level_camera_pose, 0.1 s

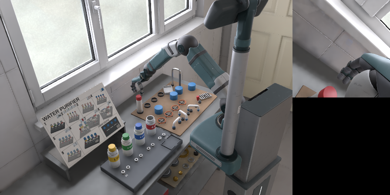R -115 994 1493, 0 100 0, -67 0 74, 50, tips 15 14 124, 21 79 125, 4 80 125. Base. Camera 1166, -4 57 82, 100 6 0
R471749623500600500433500574050t500500500i500500500m500500500 B500500500

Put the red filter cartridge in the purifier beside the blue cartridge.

R471750623500600500433500574050
